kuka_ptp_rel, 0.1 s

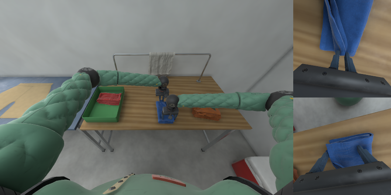R joints 71 50 -101 121 -116 78 -104, 581 -187 29, 0 -5 -100, -1 100 -5, 90. L joints 79 13 -102 87 -100 72 -103, 755 -141 57, 0 -5 -100, -1 100 -5, 17. Torso joints 771. Base. Head 0 46. Camera 146 -4 731, 69 0 -73, 0 -100 0

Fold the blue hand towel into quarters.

L: PTP_REL {A1 0.00, A2 0.56, A3 -0.08, A4 0.55, A5 -0.12, A6 -0.07, A7 0.02}
L: GRIP(11.0)
